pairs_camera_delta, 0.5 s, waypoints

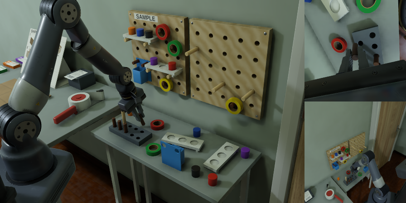R -52 64 1301, 31 73 61, -62 64 -45, 15. Camera 793, -8 -87 -48

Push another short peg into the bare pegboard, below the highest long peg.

position x=+90 y=-63 z=-28 rotation rx=+24.2 ry=+11.1 rz=-22.0 grip=-15
